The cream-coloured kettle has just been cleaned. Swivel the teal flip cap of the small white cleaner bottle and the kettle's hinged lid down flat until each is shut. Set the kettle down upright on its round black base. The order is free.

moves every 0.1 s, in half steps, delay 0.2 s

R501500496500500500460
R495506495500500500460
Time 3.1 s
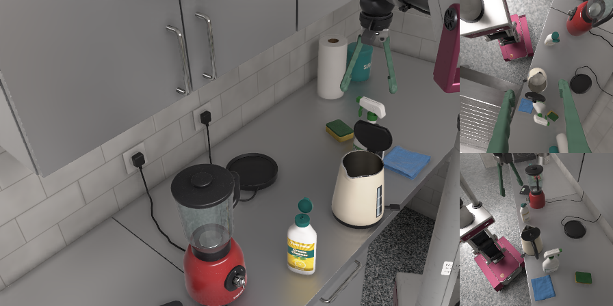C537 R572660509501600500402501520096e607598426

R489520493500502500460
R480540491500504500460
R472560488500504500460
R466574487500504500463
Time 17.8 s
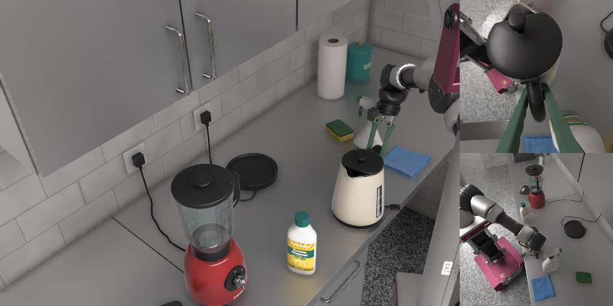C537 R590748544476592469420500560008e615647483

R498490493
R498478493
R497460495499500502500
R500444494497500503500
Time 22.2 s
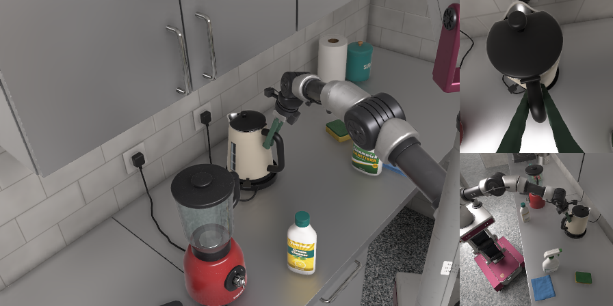C537 R513744569469592522560501580002e568660474

hold
hold
hold
R503494490
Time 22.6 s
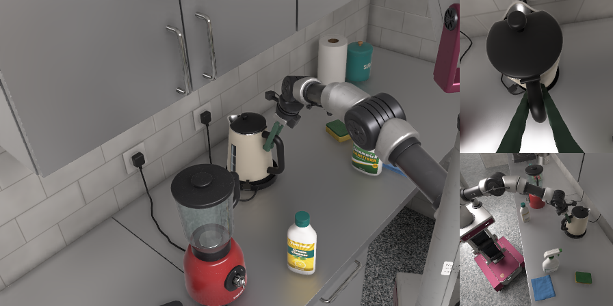C537 R513745570468592523560501580001e568659474

hold
hold
hold
R503494490
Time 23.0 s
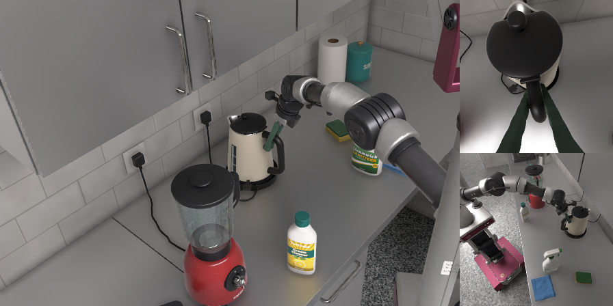C537 R513745569469592523560501580001e568659474

hold
R503494490499500502500
R502494492
R502494492501500502540
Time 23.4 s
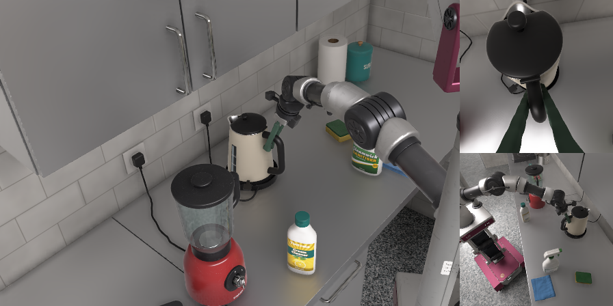C537 R513745569469592523560501580001e568658473

R502498492502500501540
R502498492500500500540
R502504492500500500524
hold
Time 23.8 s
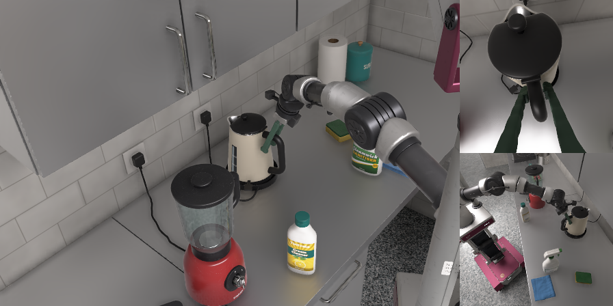C537 R513744569469592523560500580043e568658473

hold
hold
R504496491
R509490488
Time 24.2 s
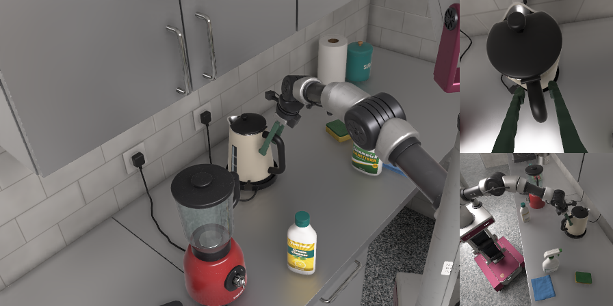C537 R513744569469592523560501580053e568659473

R520476480
R530462473502502501500
R542450466
R548440461
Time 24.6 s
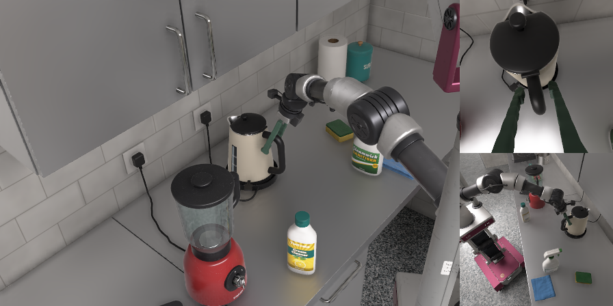C537 R516741567468592523560501580053e569654472

R547440463
R542448466
R532460473
R522470481
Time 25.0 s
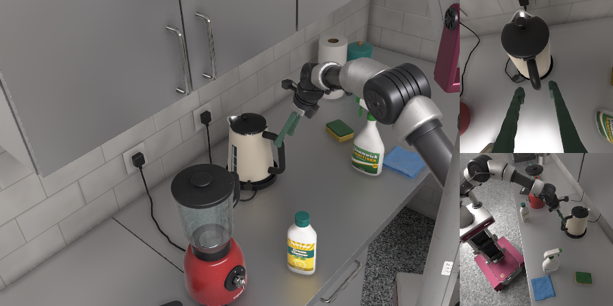C537 R526729560468592524561500580053e575637465

R512484487
hold
hold
hold
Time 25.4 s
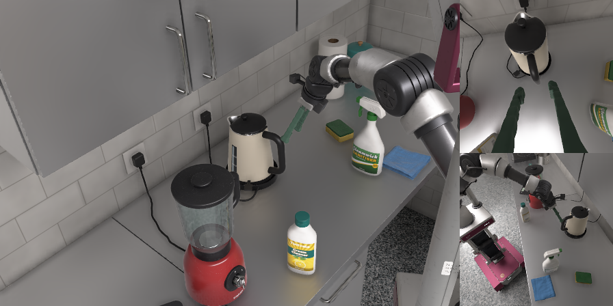C537 R530724557468592524561500580053e578629460

R499498496
hold
hold
hold
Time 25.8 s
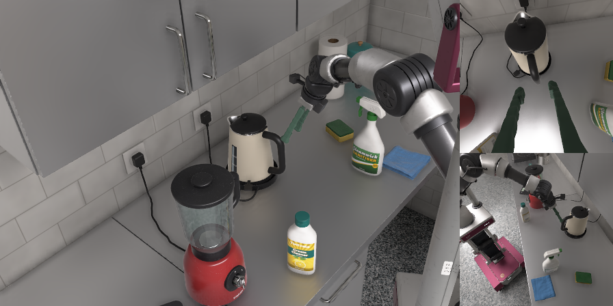C537 R530724557469592524561500580053e578629460

hold
hold
hold
hold
